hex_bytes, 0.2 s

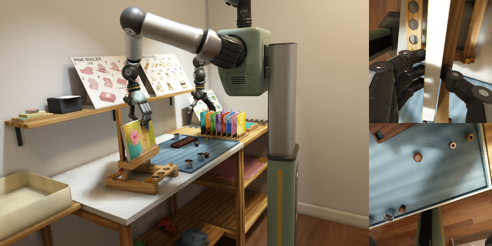R 85 341 1824, 0 100 -1, 80 0 59, 126, tips 0 -98 129, 23 96 132, 0 97 132, -23 96 133. L -215 280 1348, 16 98 -10, -89 19 42, 14, tips 0 19 145, 23 -13 147, 0 -13 147, -23 -13 147. Base. Camera 560, -1 21 98, 100 6 0

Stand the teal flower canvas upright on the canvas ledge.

91C73793C8047FAB0A00C80085283F8007A08478007A18478007A6842800800800800800800E15800800800800800800800800800800800800800800800
